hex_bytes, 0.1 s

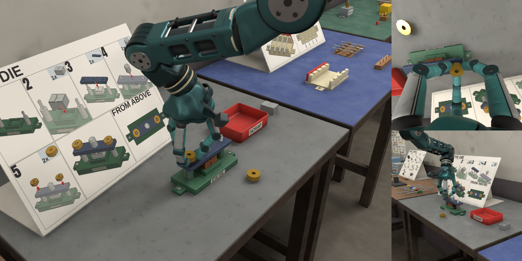R -14 472 686, 0 100 -1, -98 0 -18, 22, tips 0 -20 151, 17 10 151, -16 9 150. Base. Camera 549, 0 52 86, 100 0 0

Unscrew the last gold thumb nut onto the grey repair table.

80080080080580358CDB3800800800800800800800800800800800800
